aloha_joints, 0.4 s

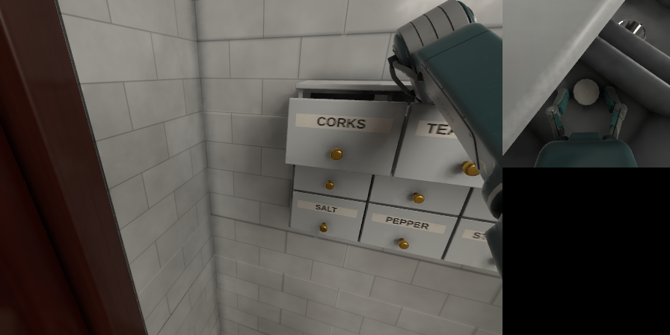R joints 6 2 64 147 -91 51, 430 -154 1398, 26 -58 -77, -91 -42 0, 52. Base. Head 5 23. Camera 34 162 1520, 92 7 -39, 8 -100 0
[0.109, 0.030, 1.112, 2.566, -1.595, 0.898, 0.74, 0.000, 0.000, 0.000, 0.079, 0.396]

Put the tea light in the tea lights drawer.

[0.105, 0.044, 1.060, 2.570, -1.633, 0.882, 0.74, 0.000, 0.000, 0.000, 0.079, 0.397]
